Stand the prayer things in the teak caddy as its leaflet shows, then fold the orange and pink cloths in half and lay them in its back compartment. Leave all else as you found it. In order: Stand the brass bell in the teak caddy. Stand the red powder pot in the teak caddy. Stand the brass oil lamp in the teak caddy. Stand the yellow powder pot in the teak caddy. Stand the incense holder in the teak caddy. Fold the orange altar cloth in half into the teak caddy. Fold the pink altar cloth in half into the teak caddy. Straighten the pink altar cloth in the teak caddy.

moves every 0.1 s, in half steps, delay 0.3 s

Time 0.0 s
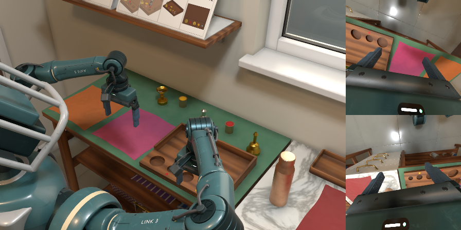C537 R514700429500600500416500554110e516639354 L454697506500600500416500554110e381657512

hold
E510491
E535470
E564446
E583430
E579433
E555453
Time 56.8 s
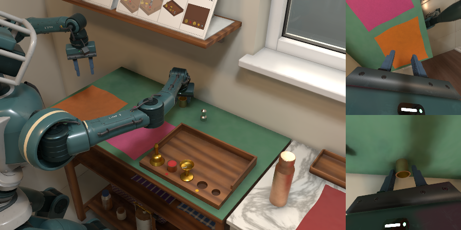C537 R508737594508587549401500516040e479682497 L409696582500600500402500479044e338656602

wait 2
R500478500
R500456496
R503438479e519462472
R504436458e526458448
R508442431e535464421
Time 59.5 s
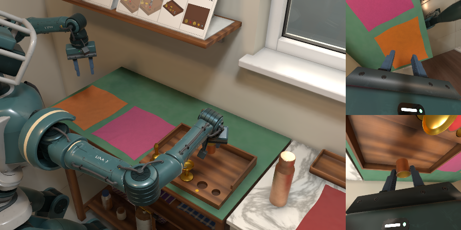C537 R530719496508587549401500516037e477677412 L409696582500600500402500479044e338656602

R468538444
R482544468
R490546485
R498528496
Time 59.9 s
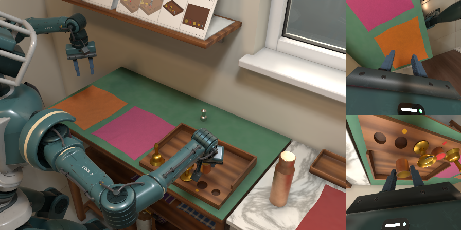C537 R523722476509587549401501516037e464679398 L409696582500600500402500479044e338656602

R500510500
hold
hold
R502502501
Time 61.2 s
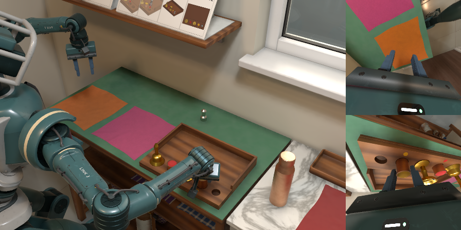C537 R521733471508587549401500516037e461679395 L409696582500600500402500479044e338656602

hold
hold
R500502500500500500510
R500502500500500500507
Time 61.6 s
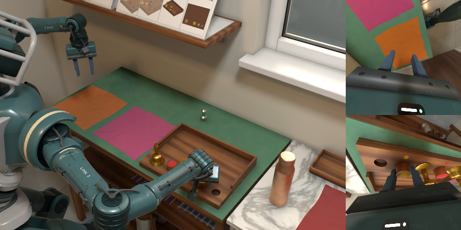C537 R521736471508587549401500516037e461679395 L409696582500600500402500479044e338656602

hold
hold
R498496499
R500482493
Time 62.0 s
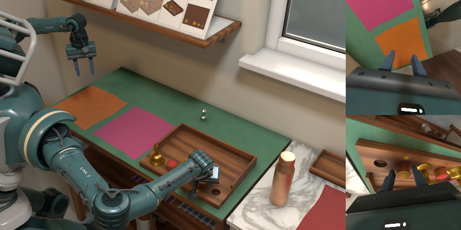C537 R521736471508587549401500516044e461679395 L409696582500600500402500479044e338656602

R498462487
R496444486
R496434495500502500500
R498440522500512500500
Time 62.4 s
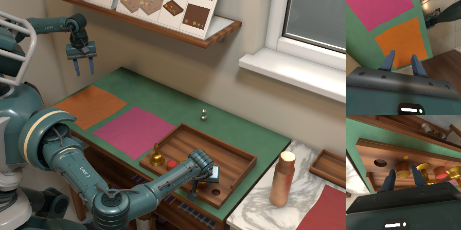C537 R521735471508587549401500516044e460679395 L409696582500600500402500479044e338656602

R500452551500526500500
R499468581500534500500
R499474597500536500500
R500482602502536501500
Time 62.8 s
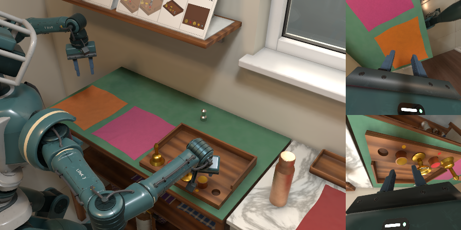C537 R520722471510587549402501520044e459679394 L409696582500600500402500479044e338656602

R499490599502538501503
R499496599500540500500
R499498599500538500500
R498500601501538498500e558490587
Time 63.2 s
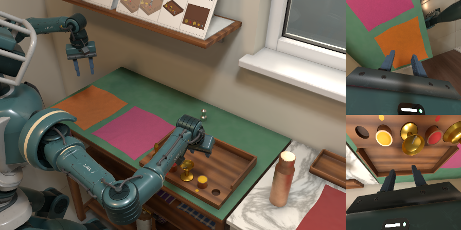C537 R520717489522587545410500543044e468677402 L409696582500600500402500479044e338656602

R499500599501538498503e552486596 Le500494500
R499500597502538501500e547486602
R498500598502538501500
R498500598500538500500
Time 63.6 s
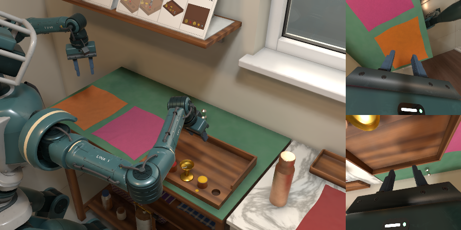C537 R520716510533587537425500566047e481676418 L409696582500600500402500479044e338656602

R498500598501538498500
R496502597501538498500
R496504597500538500503e501490624
R497508596500536500500
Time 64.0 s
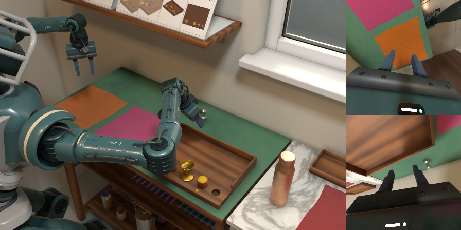C537 R520716530542587527446500584050e489674441 L409696582500600500402500479044e338656602

R498510594501536498500
R501518584501534498500
R507526571500528500500
R514534543500516500500
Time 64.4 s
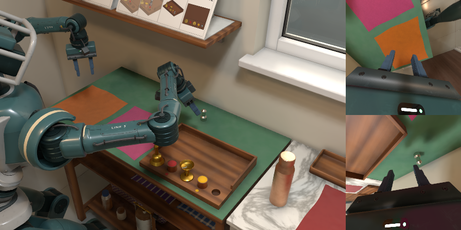C537 R519717551547587515470500596053e490673468 L409696582500600500402500479044e338656602

R518534520
R516524505
R506508501
hold
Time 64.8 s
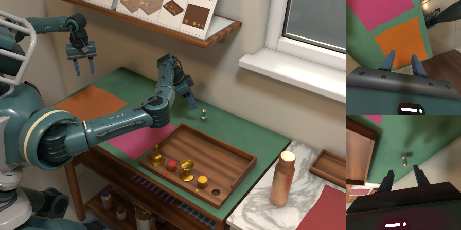C537 R520722565549587505490500599053e484675488 L409696582500600500402500479044e338656602

hold
R513512501
R525526505
R531540507
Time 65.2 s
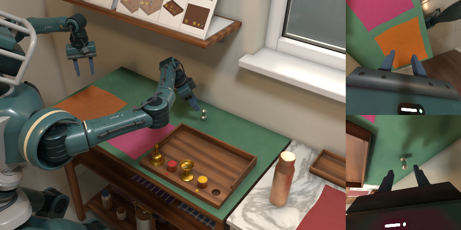C537 R522725566550587505490500599053e483677489 L409696582500600500402500479044e338656602

R531544507
R527540505
R522534502
R512520500e498504508
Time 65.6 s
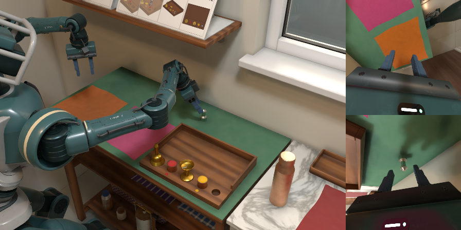C537 R526729567550587505490500599053e483679491 L409696582500600500402500479044e338656602

hold
hold
R500500500500500500460
R500500500500500500460
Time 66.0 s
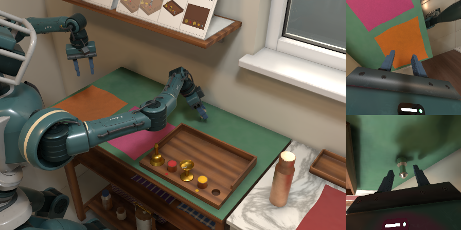C537 R530736567550587505490500599053e481682493 L409696582500600500402500479044e338656602

R500500500500500500460
R500500500500500500467
hold
hold
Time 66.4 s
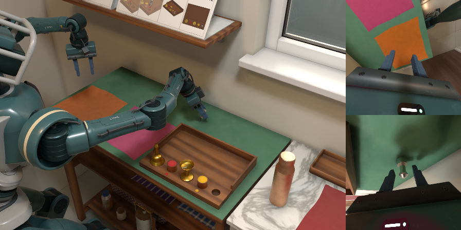C537 R531736567550587505490500599042e481682493 L409696582500600500402500479044e338656602

hold
hold
hold
hold
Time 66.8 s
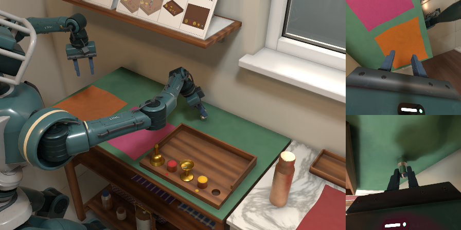C537 R531736567550587505490500599020e481682493 L409696582500600500402500479044e338656602

R500480500
R499458495
R501442475
R502444450
R505456421
R502470402e533480394
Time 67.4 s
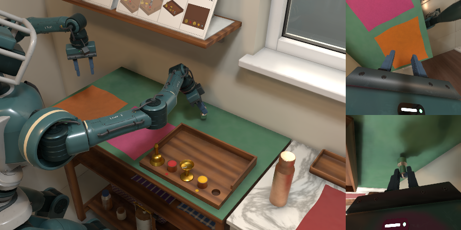C537 R530731567550587505490500599020e482680493 L409696582500600500402500479044e338656602

R504478391
R503480388
R503482388
R503484385499502502500
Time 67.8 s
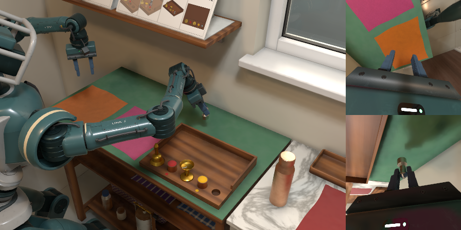C537 R531722550550586505489500599020e488676476 L409696582500600500402500479044e338656602

R503486385
R503490388
R504494386
R504496386
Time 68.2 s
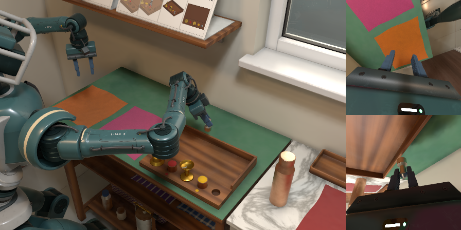C537 R531719526550587505490500599020e491674453 L409696582500600500402500479044e338656602

R503498385
R503502388
R503506388
R503506388
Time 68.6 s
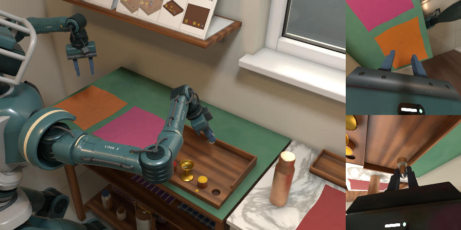C537 R532717503550587505490500599020e486675431 L409696582500600500402500479044e338656602

R503508388
R503510393e436512427 Le500502500
R503524409
R501536436
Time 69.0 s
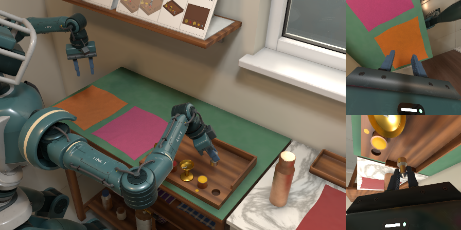C537 R533719479550587505490500600020e476676411 L409696582500600500402500479044e338656602

R501544463
R500542484
R499526495
R498510499
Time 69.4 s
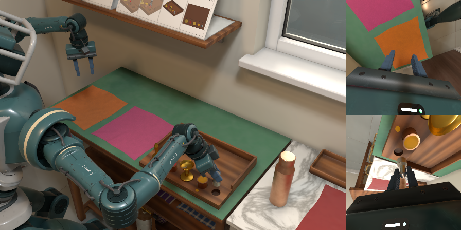C537 R533724463550587505490500600020e465678399 L409696582500600500402500479044e338656602

hold
hold
R502500501
R501504503
R500508504
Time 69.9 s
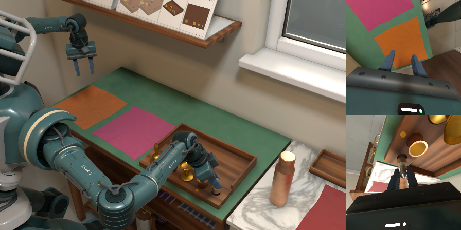C537 R533729461550587505490500600020e463678397 L409696582500600500402500479044e338656602

R500510504
R499512502
R500512500
R500512500
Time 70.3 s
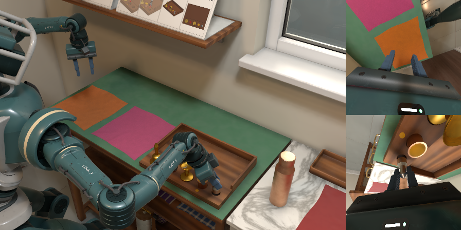C537 R533730462550587505490500600020e464678398 L409696582500600500402500479044e338656602

R500510500
R500512500
R500512500
R500510500
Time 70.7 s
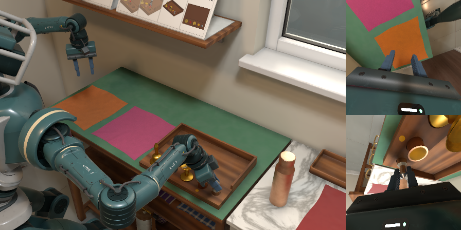C537 R533733462549587505490500600020e464678398 L409696582500600500402500479044e338656602

R500506500
hold
hold
R500502500500500500513
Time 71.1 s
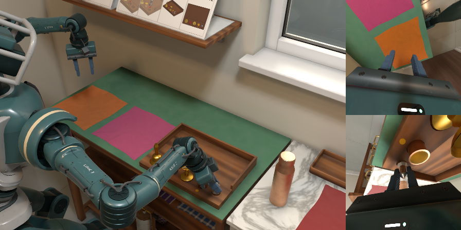C537 R533735462550587505490500600020e464678398 L409696582500600500402500479044e338656602

hold
hold
hold
R498494499 L498504503500498500500
R491476499 L488514512500492500500
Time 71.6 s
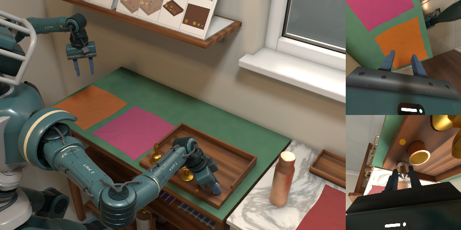C537 R533735462550587505490500600033e464678398 L409696582500600500402500479044e338656602

R484456500 L480528523500486500500
R475440504 L467546536500478500500
R468438511499496502500e491508495 L459558546500470500500
R460448528496486502500 L452566553500466500500
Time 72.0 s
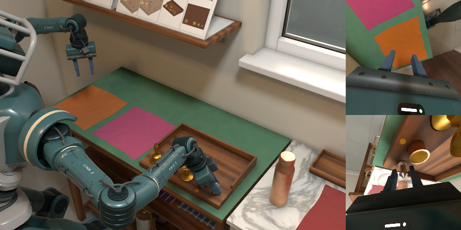C537 R533733462550587505490500600033e464678398 L408697583500600500403500476044e337657603

R453462544492474502500 L450568557500466500500
R447474559489466503500 L448570557500464500500
R441480565491464504500 L449568556500464500500
R439482568491462504500 L450568554500464500500
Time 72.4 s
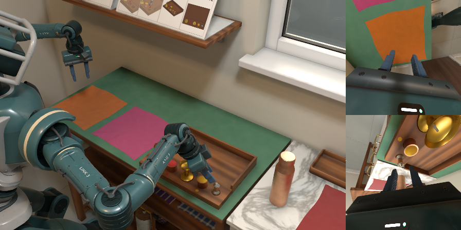C537 R526721465549587506486501599033e462679396 L400708592500600500409500458044e326663605

R439484568490462506500 L453570551500466500500
R440488569488462505500 L460570544500472500500e461524495
R440492569489462503500 L472566532500478500500e474520496
R439496568491462504500 L484554519e489518498
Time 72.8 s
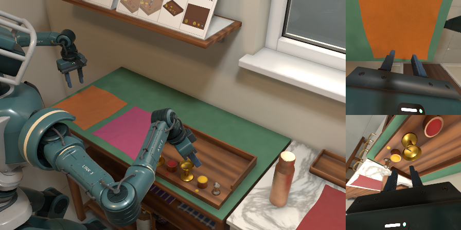C537 R514716477545588512461507592033e467678400 L389723603500600500423500436044e314670605

R439500568491464504503 L493540508e496514500
R439504568491464504500 L499518502
R439508568490462506500 L500506500
R438512566490462506500
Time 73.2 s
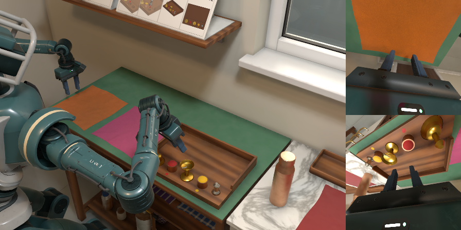C537 R501714492539591516438513577033e474676409 L383736610500600500434500425044e308675605

R438514566491462504500
R437516567491462504500e530490578
R437516567491462504500e527486584
R440514567491464504500
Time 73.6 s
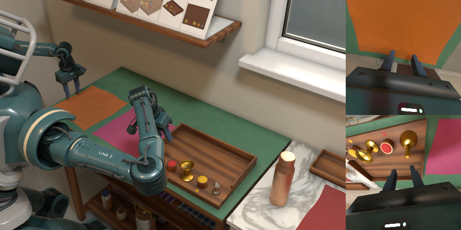C537 R489716506531593519419516557036e483675422 L383739611500600500434500425044e308676605

R438514566489464503503
R438516566489462503500
R438516566491462504500
R438516566490462506500
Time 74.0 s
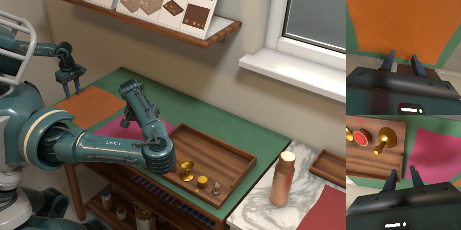C537 R475719520524595519407517532036e489673439 L383739611500600500434500425044e308676605

R438514566491464504500e495494595
R438516566491464504500
R438514566491462504503
R439514564491462504500
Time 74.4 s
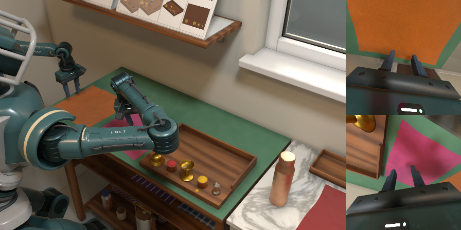C537 R463722533517597517401516504039e491673459 L383739611500600500434500425044e308676605

R439514564491464504500
R438516566491462504500
R439516564491462504500
R439514564491462504500e456500583
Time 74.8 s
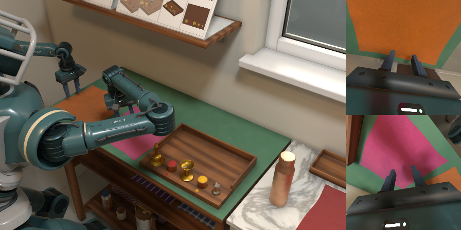C537 R450725547510599513404513477042e487673479 L383739611500600500434500425044e308676605

R439514564491464504500
R439514564491464504500
R442518559491464504503
R450524554492466502500
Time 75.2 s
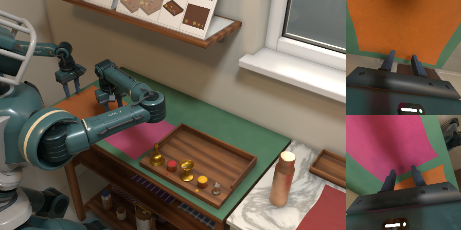C537 R437728560504600508413508450042e480674497 L383739611500600500434500425044e308676605

R460532544494472503500
R476538525
R489538510500496500500
R498524503
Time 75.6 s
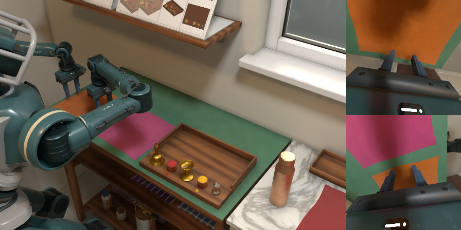C537 R425732573501600501429501430045e468677512 L383739611500600500434500425044e308676605

hold
hold
hold
R505506503 L502510504
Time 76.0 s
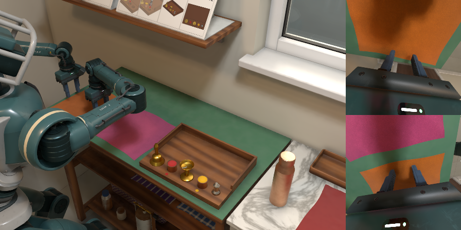C537 R421739576500600499434500425045e464681515 L383739611500600500434500425044e308676605

R509518508 L505524508
R510524511 L507532509
R508520510502500501500 L506530506
R504514505 L502522501
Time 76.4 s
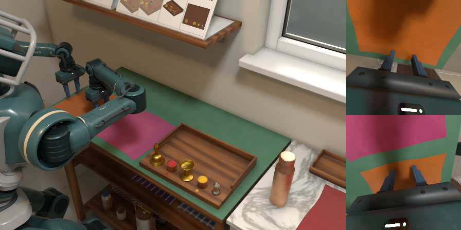C537 R422740577500600500434500425045e464681515 L383740611500600500434500425044e308676605

R503510502 L502512501
R500508500 L501508503
R500508500500500500497 L499508502500500500497
R500508500500500500496 L499508502500500500509
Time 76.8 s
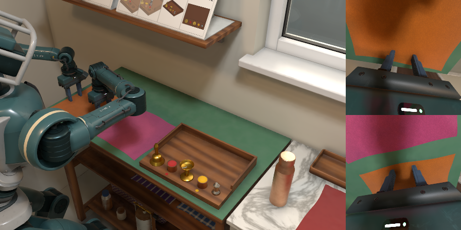C537 R424744578500600500434500425045e464683515 L384745612500600500434500425044e310679605

R502508501500500500490 L500506500500500500490
hold
R501508503500500500490 L502508501500500500490
R499508502500500500490 L503508499500500500490
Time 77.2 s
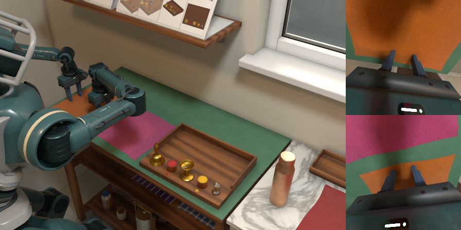C537 R423744578500600500434500425038e463684515 L384745612500600500434500425043e310679605

R498506503500500500490 L503506499500500500490
R498506503500500500490 L503506499500500500490
R498506503500500500492 L503506499498500499490
R498506503500500500492 L504508498498500499490
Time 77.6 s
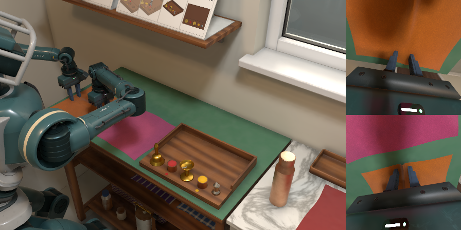C537 R423744578500600500434500425021e463684515 L384745612500600500434500425025e310679605

R498506503 L504506498500500500492
R498506503500500500495 L504506498500500500494
L504508498
R498506503
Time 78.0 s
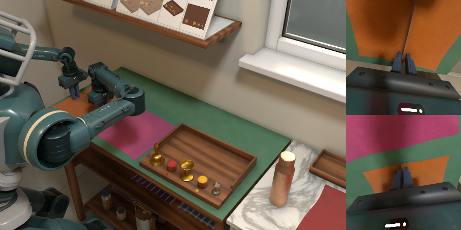C537 R423744579500600500434500425005e463684516 L385745612500600500434500425008e311679605

hold
hold
R499492502 L501488498
R499476502 L501466498
R502450501 L500442500
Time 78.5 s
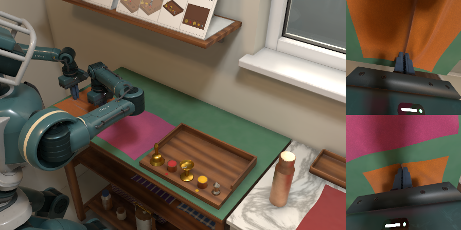C537 R423744579501600500434500425002e462684516 L385745611500600500434500425003e311679605

R501432498 L498428499
R503426499 L497424501
R503424499 L497424501
R503424499e497454501 L497424501
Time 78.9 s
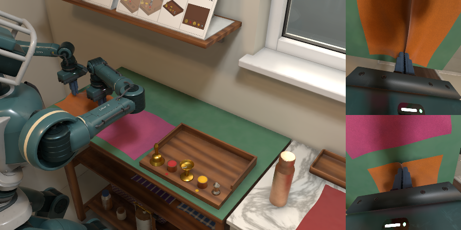C537 R423737579500600500434500425002e463682516 L385737611500600500434500425002e310677605

R501424498 L499424502e499466497
R504422498 L500422500
R507424492 L504424498
R520434482 L515434483
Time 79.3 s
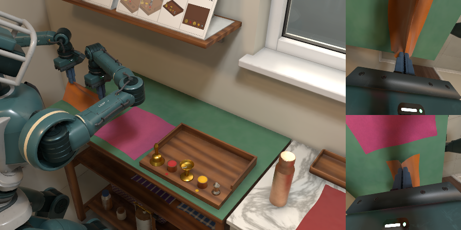C537 R423721579500600500434500425002e463673516 L385721611500600500434500425002e310672605

R535442468 L530442469
R553464450500498500500 L548464450500498500500
R567484437 L563482437
R573496432497498501500 L568496431
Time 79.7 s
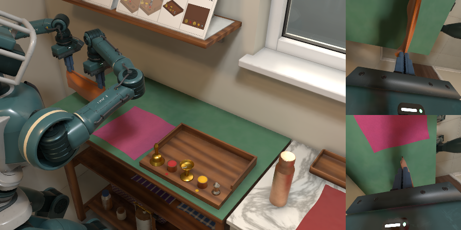C537 R426706577500600501434501425002e464665514 L387706609500600500434500425002e312665604

R573500432 L569500430500498500500
R573502432498498499500e550504423 L570504428e578480490
R573500432 L569504430500496500500e580482487
R571500431498498499500 L569502430
